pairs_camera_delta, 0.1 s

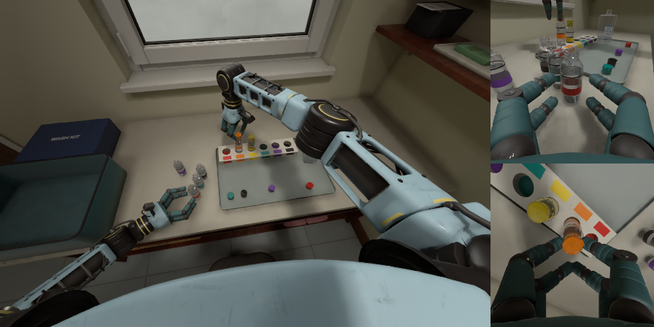R -41 -123 659, -1 57 82, -65 62 -44, 18, tips 19 -17 130, 19 17 131, -19 5 127, -19 -5 127. L -208 124 591, 72 -47 51, 69 60 -41, 42, tips 18 29 131, 19 -29 131, -19 -28 131, -19 28 131. Base. Head -8 56. Camera 604, 0 -56 -83

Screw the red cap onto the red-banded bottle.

R: position x=+1 y=+2 z=+4 grip=-15 thumb thumb_x=+0 thumb_y=+22 thumb_z=-10 index index_x=-1 index_y=-35 index_z=-21 middle middle_x=+0 middle_y=-23 middle_z=-15 ring ring_x=+0 ring_y=+23 ring_z=-15 | L: position x=+5 y=-4 z=+3 rotation rx=+0.0 ry=-0.1 rz=+0.0 grip=-3 thumb thumb_x=+0 thumb_y=-1 thumb_z=+0 index index_x=+0 index_y=+0 index_z=+1 middle middle_x=+0 middle_y=+0 middle_z=+1 ring ring_x=+0 ring_y=+1 ring_z=+0 | base forward=+0 left=+0 turn_left=+0.0
